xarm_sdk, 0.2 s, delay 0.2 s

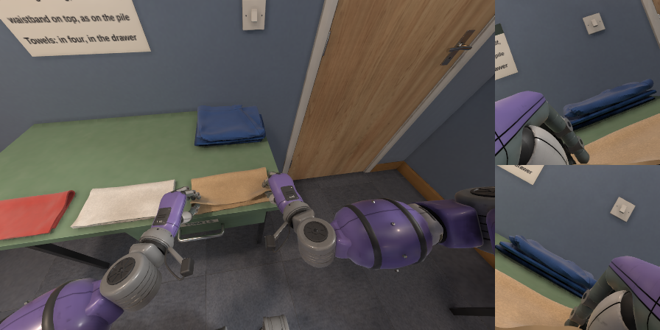R 454 -115 811, 57 14 -81, 82 0 57, 7, tips 15 36 124, 21 56 127, 4 58 125, -13 59 123. L 437 101 814, 54 -31 -78, -82 -1 -57, 8, tips 15 -36 124, 21 -59 126, 4 -59 125, -13 -60 123. Base. Head -9 49. Camera 182 -12 1245, 65 -10 -75, -15 -99 0
right.set_servo_cartesian([453.9, -114.5, 811.4, 144.8, -6.5, 94.8])
right.set_gripper_position(58)
right.move_thumb(15.0, 35.5, 124.4)
right.move_index(20.7, 56.2, 127.2)
right.move_middle(4.1, 57.9, 125.0)
right.move_ring(-12.9, 58.6, 122.6)
left.set_servo_cartesian([437.2, 100.7, 813.5, -143.7, -15.1, -100.4])
left.set_gripper_position(71)
left.move_thumb(15.3, -36.1, 123.9)
left.move_index(21.3, -59.2, 125.8)
left.move_middle(3.8, -58.9, 125.3)
left.move_ring(-13.2, -60.1, 123.0)
base.move(0.0, 0.0, 0.0)
head.move(-8.7, 48.7)

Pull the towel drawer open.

right.set_servo_cartesian([451.9, -114.9, 813.2, 144.8, -6.5, 94.8])
right.set_gripper_position(290)
right.move_thumb(14.7, 23.3, 124.4)
right.move_index(21.1, 70.9, 125.1)
right.move_middle(4.1, 70.1, 125.2)
right.move_ring(-12.2, 71.1, 122.1)
left.set_servo_cartesian([435.2, 100.0, 815.5, -143.7, -15.0, -100.4])
left.set_gripper_position(294)
left.move_thumb(15.1, -21.9, 123.8)
left.move_index(21.3, -71.2, 124.8)
left.move_middle(3.8, -70.9, 125.3)
left.move_ring(-12.9, -70.6, 121.1)
